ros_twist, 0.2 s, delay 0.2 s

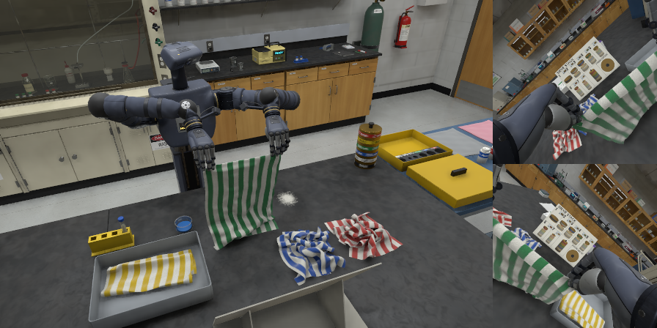R 620 -49 315, 25 1 -97, 97 5 25, 0, tips 13 38 125, 19 52 126, 4 52 126, -13 47 122, -27 49 109. L 645 188 315, 24 -6 -97, -93 26 -25, 0, tips 13 -40 125, 22 -48 125, 4 -50 125, -13 -47 122, -28 -49 109. Base. Camera 1548 -286 899, -79 32 -52, 40 91 -5

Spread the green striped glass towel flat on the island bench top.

right_twist: {linear: {x: -0.093, y: 0.011, z: -0.099}, angular: {x: 0.00, y: 0.11, z: 0.01}}
right_gripper: {position: 0.000}
right_thumb: {thumb_x: 0.000, thumb_y: 0.000, thumb_z: 0.000}
right_index: {index_x: 0.000, index_y: 0.000, index_z: 0.000}
right_middle: {middle_x: 0.000, middle_y: 0.000, middle_z: 0.000}
right_ring: {ring_x: 0.000, ring_y: 0.000, ring_z: 0.000}
right_little: {little_x: 0.000, little_y: 0.000, little_z: 0.000}
left_twist: {linear: {x: -0.093, y: 0.009, z: -0.093}, angular: {x: 0.03, y: 0.10, z: 0.00}}
left_gripper: {position: 0.000}
left_thumb: {thumb_x: 0.000, thumb_y: 0.000, thumb_z: 0.000}
left_index: {index_x: 0.000, index_y: 0.000, index_z: 0.000}
left_middle: {middle_x: 0.000, middle_y: 0.000, middle_z: 0.000}
left_ring: {ring_x: 0.000, ring_y: 0.000, ring_z: 0.000}
left_little: {little_x: 0.000, little_y: 0.000, little_z: 0.000}
cmd_vel: {linear: {x: 0.000, y: 0.000}, angular: {z: 0.00}}
